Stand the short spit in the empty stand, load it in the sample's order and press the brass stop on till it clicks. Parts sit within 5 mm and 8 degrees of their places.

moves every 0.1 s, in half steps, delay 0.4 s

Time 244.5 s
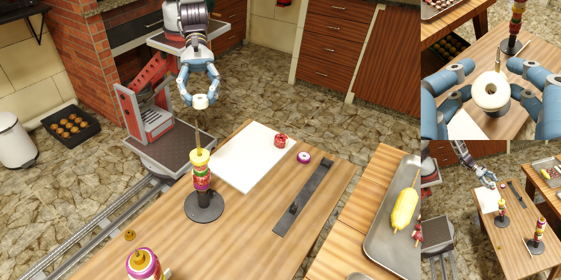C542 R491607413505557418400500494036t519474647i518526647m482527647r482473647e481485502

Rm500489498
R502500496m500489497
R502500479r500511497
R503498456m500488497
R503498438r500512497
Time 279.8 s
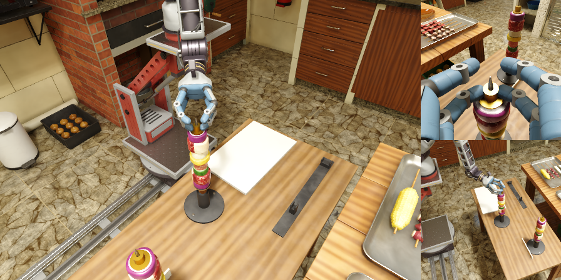C542 R490615396503534406400500497027t518478647i518521647m482515644r482485644e483502482

R497474575518500500500m500515504r500483505
R497478562515500501500
R498484542511500501500m500504501
R499492520
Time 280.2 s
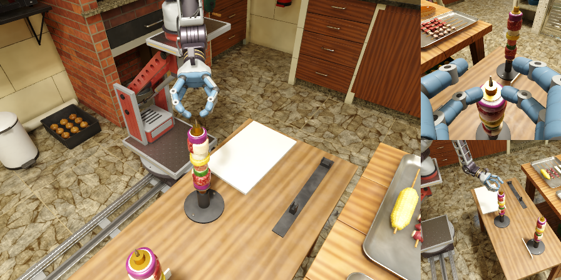C542 R489609404503539408400500497054t518465647i518534647m482523642r482479641e482494491

hold
hold
hold
hold
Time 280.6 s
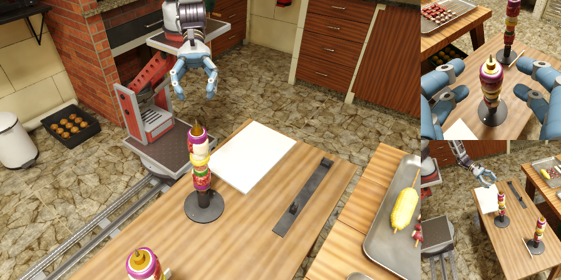C542 R489604417503549413400500497059t518462647i518538647m482537646r482463646e481484503

hold
hold
hold
hold
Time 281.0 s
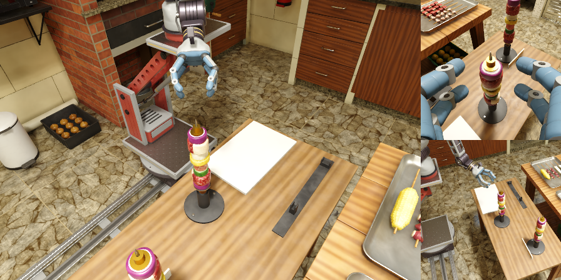C542 R489604418503549413400500497059t518462647i518538647m482538647r482463646e481484504

hold
hold
hold
hold
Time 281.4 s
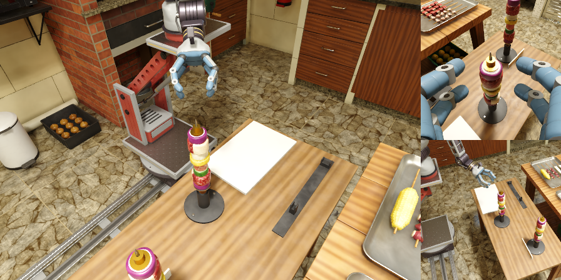C542 R489604418503549413400500497059t518462647i518538647m482538647r482463646e481484504

hold
hold
hold
hold
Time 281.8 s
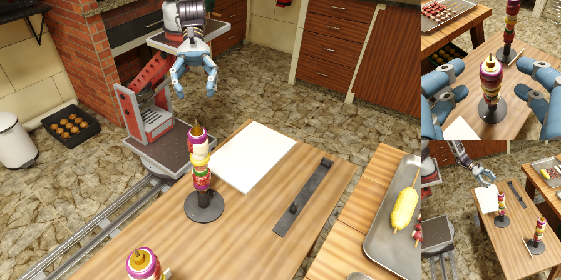C542 R489604418503549413400500497059t518462647i518538647m482538647r482463646e481484504

done
